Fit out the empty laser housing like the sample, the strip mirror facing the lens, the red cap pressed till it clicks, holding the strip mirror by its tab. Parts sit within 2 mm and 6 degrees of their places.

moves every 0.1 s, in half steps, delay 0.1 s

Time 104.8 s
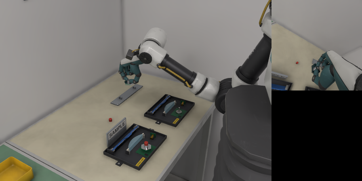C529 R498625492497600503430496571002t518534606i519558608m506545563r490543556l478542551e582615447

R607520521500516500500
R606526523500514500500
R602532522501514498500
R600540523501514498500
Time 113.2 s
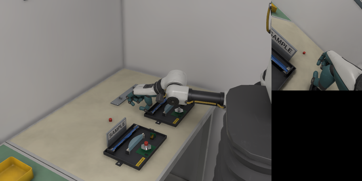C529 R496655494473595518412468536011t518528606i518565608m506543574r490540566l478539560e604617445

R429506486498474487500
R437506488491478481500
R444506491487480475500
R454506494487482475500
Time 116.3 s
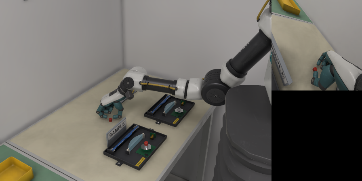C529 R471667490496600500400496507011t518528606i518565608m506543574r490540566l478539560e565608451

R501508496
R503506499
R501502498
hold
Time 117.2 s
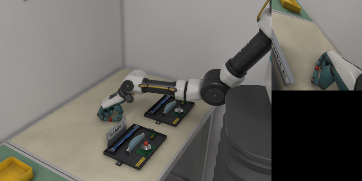C529 R471669490496600500400496507006t518531606i518562608m506543574r490540566l478539560e564608450

Ri501495500
Rt500498500i500499499
Rt500500499i500498498m500500499r500500499l501500499
Rt500503498i500497498m500500497r500500497l501500497
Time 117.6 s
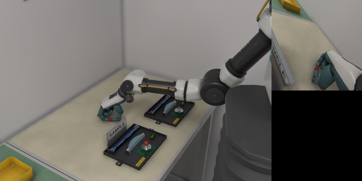C529 R471669490496600500400496507004t517532606i518559608m506543574r490540566l478539560e564608450

R503496499
R501492498t501504499i501496499m500500497r500500497
R501488498i501495499m500500497r500500497l501500498
R501480498i501495498m500500497l501500498
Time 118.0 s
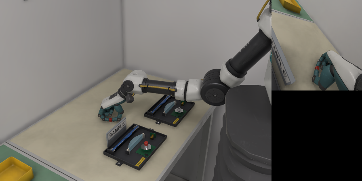C529 R471669490496600500400496507002t518534606i519558608m506544570r490540562l479539557e565608450

R503476499t500504499m500500497r500500497l500500498
R503478499t500504498m500500497r500500497l500500498
R501480498
R501484498m500500497r500501498l500501498
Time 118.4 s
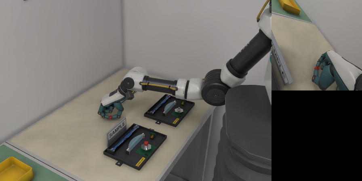C529 R471665490496600501400496507002t518534606i519558608m506544567r490540559l479539554e566608451

hold
R501494498
Rm500501498r499501499l500501499
hold
hold
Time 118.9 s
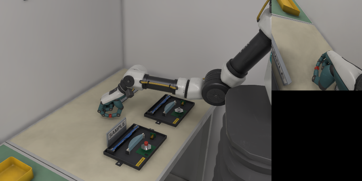C529 R471664490496600500400496507002t518534606i519558608m506544563r490541557l478541552e566608451

R503488497500502500500r500501499l500501499
R507482498
R518478502503504505500
R532476504505508510500
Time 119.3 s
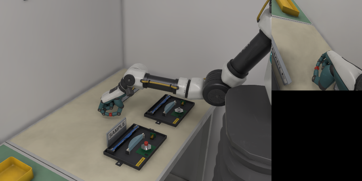C529 R472661490495600501401495509002t518534606i519558608m506545563r490542556l478542551e568609451

R545476504509510518500
R553478504513512525500
R565482506516516528500
R575484507515520526500
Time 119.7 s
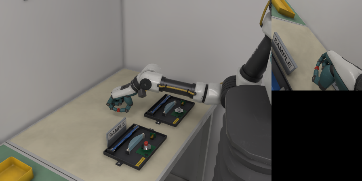C529 R483657492480597511404478517002t518534606i519558608m506545563r490542556l478542551e587615449

R587484511509522518500
R593486512501522509500
R594490515499524502500
R588494515498524499500
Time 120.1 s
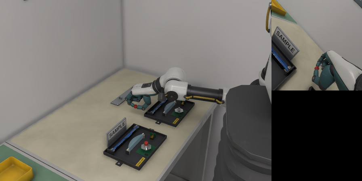C529 R502654495474595518410469531002t518534606i519558608m506545563r490542556l478542551e610615449

R586496514498524499500
R582498513498522499500
R578500512498522499500
R576500511497520497500
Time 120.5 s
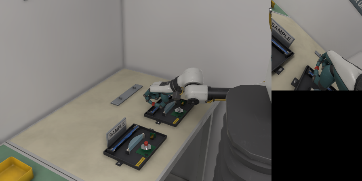C529 R520654498478595521416470546002t518534606i519558608m506545563r490542556l478542551e627610452

R575502513492520491500
R573504515485520487500
R560506515480518483500
R546506513478514483500
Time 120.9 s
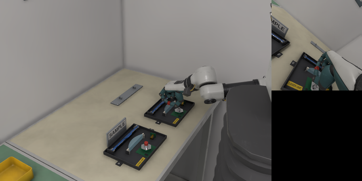C529 R536655501488598514422482560002t518534606i519558608m506545563r490542556l478542551e638600461

R536506507480512483500
R532508506485510487500
R524510503492508493500
R518512503495506496500
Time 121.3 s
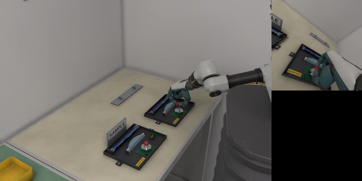C529 R543658502497600503426495567002t518534606i519558608m506545563r490542556l478542551e641593469

R510508501
R504504499
hold
hold
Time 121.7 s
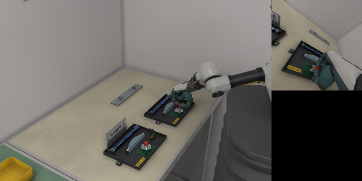C529 R545659502497600502427497568002t518534606i519558608m506545563r490542556l478542551e641593469

R496498499
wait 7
R494498498
hold
R496500499
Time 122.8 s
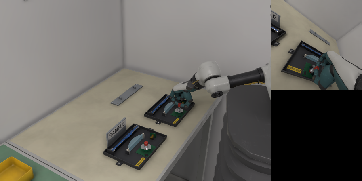C529 R544659502497600502427497568002t518534606i519558608m506545563r490542556l478542551e641593469

hold
R498498499
hold
R498500499502500501500
R498502499
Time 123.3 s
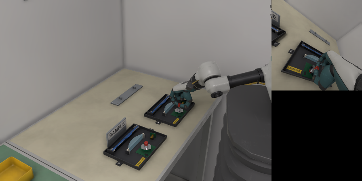C529 R544660502497600502427496568002t518534606i519558608m506545563r490542556l478542551e641594468

R498502499
R497502501502500501500
R498502499
R498502499
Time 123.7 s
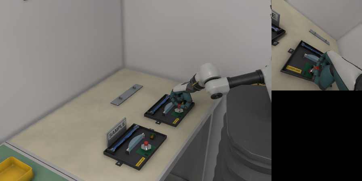C529 R545661503497600503427495568002t518534606i519558608m506545563r490542556l478542551e641594468

R498502499
R498504499
R499506497
R499506497
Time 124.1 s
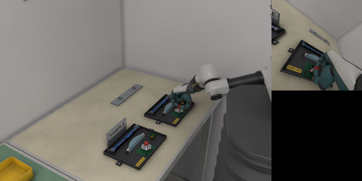C529 R545662503497600503427495568002t518534606i519558608m506545563r490542556l478542551e640596466

hold
R498500499
hold
hold
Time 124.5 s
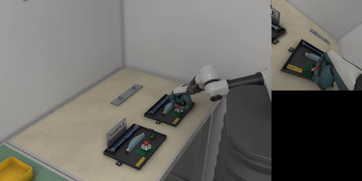C529 R545662503497600503427495568002t518534606i519558608m506545563r490542556l478542551e640596466

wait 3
Rt500502499i500498499
Rt500499500i500499500
Rt500497501i500502500
Rt500495501i500504500
Rt499494500i499507499m500499503r500499502l500499501
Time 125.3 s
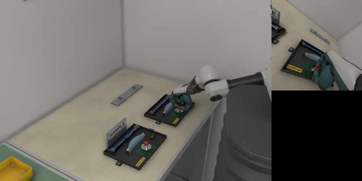C529 R545663503497600503427495568005t518532606i518560608m506545563r490542556l478542551e640596466

Rt500497500i499506500m500499506r500497503l501498505
Rm500500507r500499506l500499503
Ri500501500m500500506r500499504l501499505
R497492497m500500506r500500503l501499504
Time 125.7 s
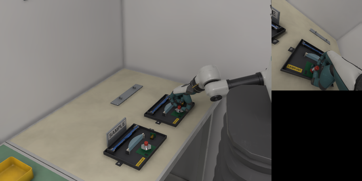C529 R545663503497600503427495568012t518528606i517566608m506544569r490540561l478540555e640596466

R497484497r500500502
R499478497503504505500r500500502l500499502
R501478496507512511500r500500502l500500502
R504480493512518514500r500500502
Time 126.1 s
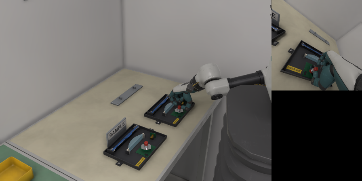C529 R545660503494600505428492569012t518528607i518566608m506544574r490540564l479539559e642594466

R505478491515520517500r500500502
R503476490515522519500
R503476490517524520500
R502478492517522520500
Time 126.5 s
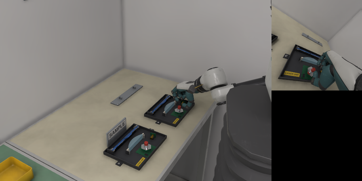C529 R545656502485598515440478577012t518528607i518566608m506544574r490540566l479539560e645597460

R502480492514518517500
R500484494510514514500
R499488496508510509500
R499494497505506506500
